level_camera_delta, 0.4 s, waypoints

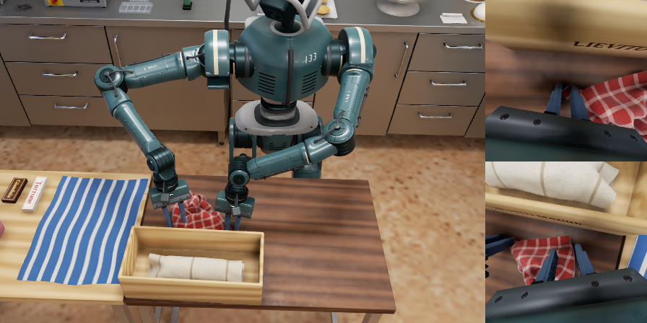R -192 1107 822, 15 94 -30, -93 4 -35, 34. L -25 1155 825, -10 96 -26, -97 -4 24, 17. Base. Camera 1171, 1 72 70, 100 -1 0

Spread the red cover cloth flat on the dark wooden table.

R500500500 L501503499500500499484 B500500500
